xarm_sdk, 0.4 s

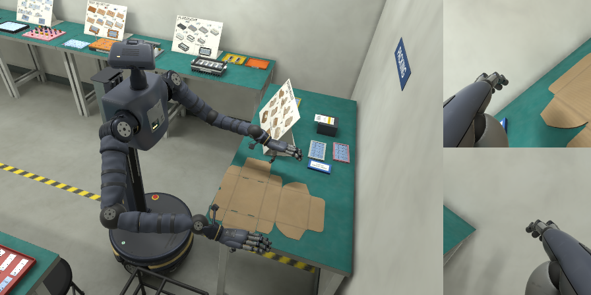R 703 -368 920, 62 3 -78, 78 7 62, 96, tips 15 -36 106, 21 130 107, 4 130 108, -13 131 104, -31 125 83. L 727 189 892, 52 -8 -85, -84 13 -53, 96, tips 15 36 106, 21 -130 107, 4 -130 108, -13 -131 105, -30 -124 84. Base. Camera 773 -1026 1956, -23 73 -65, 94 34 5
right.set_servo_cartesian([703.5, -367.9, 920.1, 141.6, 1.3, 94.1])
right.set_gripper_position(850)
right.move_thumb(15.4, -36.4, 106.4)
right.move_index(21.0, 129.9, 107.0)
right.move_middle(3.8, 130.5, 108.4)
right.move_ring(-12.7, 130.6, 104.5)
right.move_little(-30.7, 125.1, 83.2)
left.set_servo_cartesian([727.1, 189.0, 891.9, -148.0, 0.2, -98.5])
left.set_gripper_position(850)
left.move_thumb(15.3, 36.4, 106.1)
left.move_index(21.0, -129.5, 106.9)
left.move_middle(3.8, -130.5, 108.3)
left.move_ring(-12.6, -131.0, 104.6)
left.move_little(-30.4, -124.2, 84.4)
base.move(0.0, 0.0, 0.0)

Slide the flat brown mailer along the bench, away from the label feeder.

right.set_servo_cartesian([736.1, -281.7, 900.2, 144.9, 0.7, 98.8])
right.move_thumb(14.6, -36.8, 106.3)
right.move_index(20.9, 130.1, 106.5)
right.move_middle(3.9, 130.5, 108.3)
right.move_ring(-12.6, 131.3, 104.6)
right.move_little(-30.6, 125.6, 82.8)
left.set_servo_cartesian([727.0, 189.2, 892.3, -148.0, 0.1, -98.5])
left.move_thumb(15.3, 36.6, 106.2)
left.move_index(20.9, -130.2, 107.1)
left.move_middle(3.9, -130.8, 107.7)
left.move_ring(-12.6, -131.1, 104.5)
left.move_little(-30.7, -124.7, 83.9)
base.move(0.1, 0.0, 0.0)
